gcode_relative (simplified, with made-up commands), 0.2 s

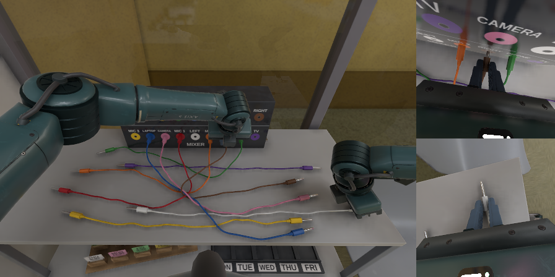R 380 -376 815, 1 -49 -87, -100 -1 0, 13. L 582 -55 863, 47 0 -88, -1 -100 0, 13. Base. Head 0 41. Camera 112 1 1284, 75 0 -66, 0 -100 0

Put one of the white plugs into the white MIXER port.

T1 G91 G1 X0.0 Y0.0 Z0.0 A0.0 B0.0 C0.0 S0.0
T2 G91 G1 X12.7 Y0.5 Z0.2 A0.0 B0.0 C0.0 S0.2
